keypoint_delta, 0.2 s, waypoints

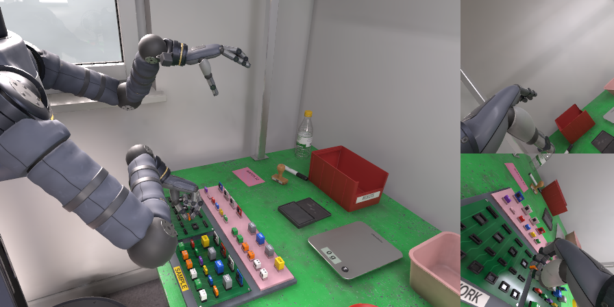R -103 601 759, 19 93 -32, 91 -4 42, 1, tips 15 39 124, 24 55 125, 6 55 125, -9 41 58, -21 40 52. L 8 230 902, 65 75 13, -73 66 -15, 96, tips 15 12 123, 21 -106 124, 4 -106 125, -13 -107 122, -28 -104 102. Base. Camera 1421, 1 46 89, 100 -3 0

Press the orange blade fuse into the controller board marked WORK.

R499505472494507520486507516t501512496i498494498m499494497r499501499l500501499 L500500500
